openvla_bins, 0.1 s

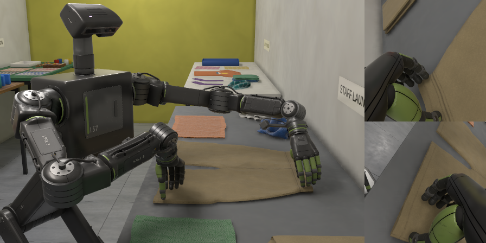R -50 205 1300, 1 97 24, 15 -24 96, 57, tips 15 11 124, 21 82 125, 4 83 125, -12 84 122, -27 86 109. L 379 180 1371, 16 96 21, 4 -22 97, 57, tips 15 -11 125, 21 -83 126, 4 -83 125, -12 -84 122, -27 -85 109. Base. Camera 539, -1 -97 -24

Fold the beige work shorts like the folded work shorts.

128 129 128 128 128 128 150 128 128 128 128 128 128 128 128 128 128 128 128 128 128 128 128 128 128 128 128 128 152 128 128 128 128 128 128 128 128 128 128 128 128 128 128 128 128 128 128
